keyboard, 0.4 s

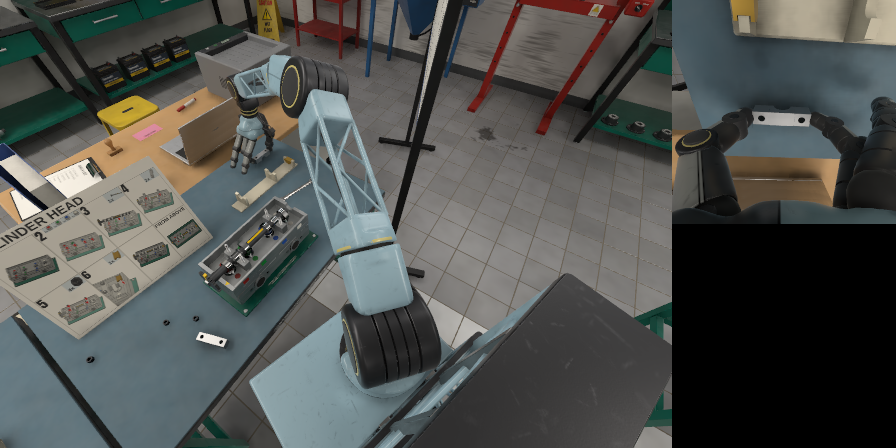R -308 749 931, -1 100 0, -57 -1 -82, 73, tips 0 -52 176, 30 115 165, 0 44 177, -30 115 165. Base. Camera 780, 0 79 61, 100 0 0

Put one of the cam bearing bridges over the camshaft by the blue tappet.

> d18 r36 s59 e13 x15 index 0 -10 6 ring 0 -10 6
